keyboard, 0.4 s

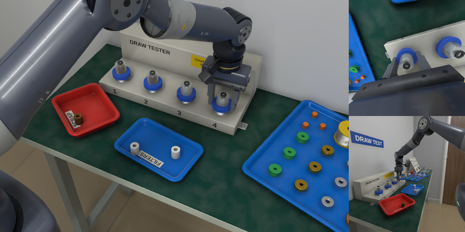R 126 660 702, 0 100 0, -91 0 41, 50. Base. Camera 722, 0 71 70, 100 0 0

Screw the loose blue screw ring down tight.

> e51 x6
